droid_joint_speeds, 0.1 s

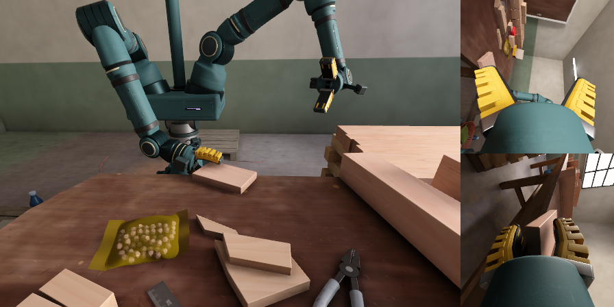R joints -19 81 -3 99 120 54 -93, 477 214 6, 17 93 -33, 6 32 94, 49. L joints 65 33 -4 107 79 89 -69, 402 509 227, 86 -52 0, 0 0 100, 87. Torso joints 97. Camera 1069 307 313, -92 -7 -40, -7 100 -1

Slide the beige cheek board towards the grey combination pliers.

[0.04, -0.04, -0.03, 0.10, -0.02, 0.05, -0.05, 0.45, 0.00, 0.00, 0.00, 0.00, 0.00, 0.00, 0.00, 0.00, 0.000]
